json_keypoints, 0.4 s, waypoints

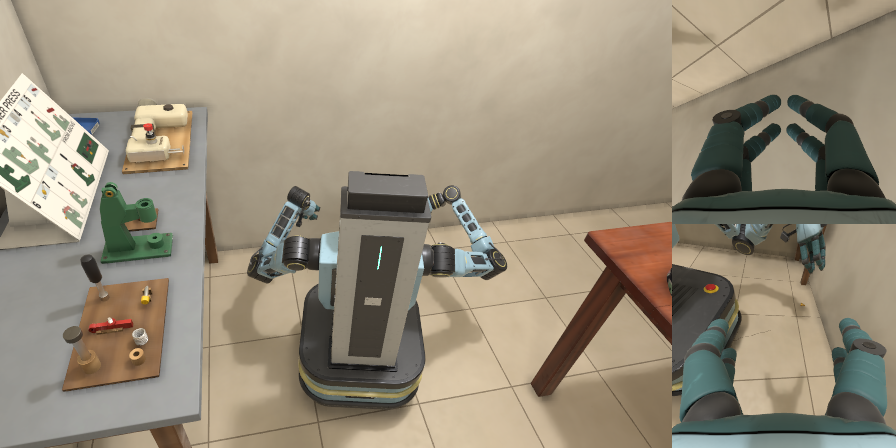R 420 -141 429, -7 89 -46, 98 16 15, 112, tips 19 -66 131, 19 66 131, -19 66 131, -19 -66 131. L 489 227 352, 55 -15 -82, 26 97 0, 6, tips 19 11 131, 19 -11 131, -19 -11 131, -19 11 131. Base. Camera -959 121 1574, 75 0 -66, 3 -100 4
{"right": {"points": [428.3, -247.3, 484.1, 355.6, -151.3, 419.0, 484.1, -130.8, 439.1], "thumb": [18.6, -65.8, 131.2], "index": [18.6, 65.7, 131.2], "middle": [-18.6, 65.7, 131.2], "ring": [-18.6, -65.7, 131.2]}, "left": {"points": [423.2, 244.9, 450.6, 492.7, 239.8, 352.0, 486.1, 215.0, 352.0], "thumb": [18.6, 11.0, 130.9], "index": [18.6, -10.8, 130.9], "middle": [-18.6, -11.2, 130.9], "ring": [-18.6, 10.9, 131.2]}, "base": [0.0, 0.0, 0.000]}

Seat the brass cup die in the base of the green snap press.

{"right": {"points": [428.3, -247.3, 483.6, 355.6, -151.2, 418.7, 484.1, -130.7, 438.6]}, "left": {"points": [426.2, 339.9, 342.6, 490.8, 352.6, 238.9, 479.3, 301.5, 238.7], "thumb": [18.6, 23.6, 130.9], "index": [18.6, -24.4, 130.8], "middle": [-18.6, -23.3, 130.8], "ring": [-18.6, 24.5, 131.1]}}
